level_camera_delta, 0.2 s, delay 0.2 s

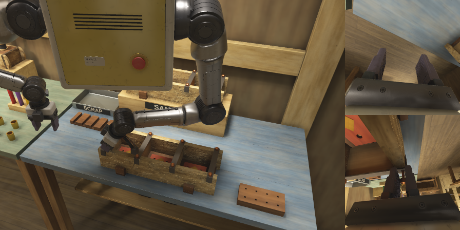R -245 759 797, -48 86 15, -30 0 -95, 14. L -487 698 843, 0 100 0, 100 0 0, 61. Base. Camera 888, 1 60 80, 100 -2 0

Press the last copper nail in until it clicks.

R500503500500500499515 L500500500
